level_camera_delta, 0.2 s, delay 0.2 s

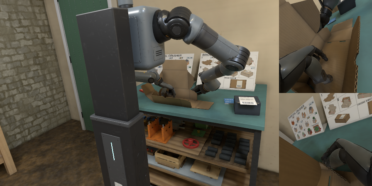R 315 436 1262, -78 47 41, 55 20 81, 0, tips 14 43 123, 24 51 125, 6 44 72, -13 41 64. L 162 464 1252, 0 100 0, -98 0 -20, 33, tips 15 -11 124, 26 -76 124, 6 -44 72, -13 -40 64. Base. Camera 482, -3 30 95, 99 10 0

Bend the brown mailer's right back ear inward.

R493507503508499494500t502499500i500500499m500500501r500500501 L496512501500499502499t502498500i500496501m500500501r500500501
